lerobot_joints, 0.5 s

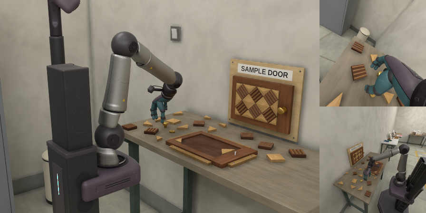R joints 17 11 26 110 38 54 -92, 428 158 871, -1 0 -100, 18 98 0, 57, tips 15 11 124, 24 82 125, 6 83 125, -10 40 66, -22 39 60. Torso joints 494. Base. Camera -620 -1150 1377, 61 75 -26, 78 -63 0
{"j1.pos": 16.8, "j2.pos": 11.4, "j3.pos": 26.2, "j4.pos": 109.7, "j5.pos": 38.3, "j6.pos": 53.9, "j7.pos": -92.3, "grip.pos": 60, "thumb_x.pos": 14.6, "thumb_y.pos": 10.7, "thumb_z.pos": 124.1, "index_x.pos": 23.7, "index_y.pos": 82.4, "index_z.pos": 124.8, "middle_x.pos": 6.3, "middle_y.pos": 83.2, "middle_z.pos": 125.0, "ring_x.pos": -9.7, "ring_y.pos": 40.2, "ring_z.pos": 66.3, "little_x.pos": -21.6, "little_y.pos": 38.8, "little_z.pos": 59.6, "t1.pos": 494.0, "forward.pos": 0.0, "left.pos": 0.0, "turn_left.pos": 0.0}

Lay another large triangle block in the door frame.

{"j1.pos": -15.7, "j2.pos": 12.6, "j3.pos": 16.8, "j4.pos": 110.7, "j5.pos": 10.6, "j6.pos": 21.3, "j7.pos": -21.2, "grip.pos": 59, "thumb_x.pos": 14.7, "thumb_y.pos": 10.7, "thumb_z.pos": 124.1, "index_x.pos": 23.7, "index_y.pos": 82.6, "index_z.pos": 124.8, "middle_x.pos": 6.3, "middle_y.pos": 83.3, "middle_z.pos": 125.0, "ring_x.pos": -9.8, "ring_y.pos": 40.3, "ring_z.pos": 66.4, "little_x.pos": -21.4, "little_y.pos": 38.8, "little_z.pos": 59.6, "t1.pos": 494.0, "forward.pos": 0.0, "left.pos": 0.0, "turn_left.pos": 0.0}
